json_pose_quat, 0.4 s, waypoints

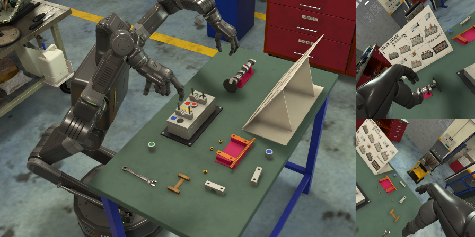R 429 -321 1239, 0 0 -100, 100 0 0, 96, tips 15 -12 123, 23 106 124, 6 106 125, -10 40 66, -22 39 60. L 546 231 1055, -1 0 -100, -97 24 1, 35, tips 14 -22 124, 24 -71 125, 7 -72 125, -10 -40 66, -21 -39 60. Camera 797 -1372 2119, -22 71 -67, 97 23 -7
{"right": {"position": [0.429, -0.321, 1.239], "rotation": [0.001, -0.708, -0.706, 0.000], "gripper": 0.096, "thumb": [0.015, -0.012, 0.123], "index": [0.023, 0.106, 0.124], "middle": [0.006, 0.106, 0.125], "ring": [-0.010, 0.040, 0.066], "little": [-0.022, 0.039, 0.060]}, "left": {"position": [0.546, 0.231, 1.055], "rotation": [0.004, 0.618, -0.786, -0.001], "gripper": 0.035, "thumb": [0.014, -0.022, 0.124], "index": [0.024, -0.071, 0.125], "middle": [0.007, -0.072, 0.125], "ring": [-0.010, -0.040, 0.066], "little": [-0.021, -0.039, 0.060]}}

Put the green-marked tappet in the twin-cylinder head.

{"right": {"middle": [0.005, 0.106, 0.125], "little": [-0.021, 0.039, 0.060]}, "left": {"position": [0.568, 0.284, 1.062], "rotation": [0.000, 0.618, -0.786, 0.000], "ring": [-0.010, -0.040, 0.065]}}
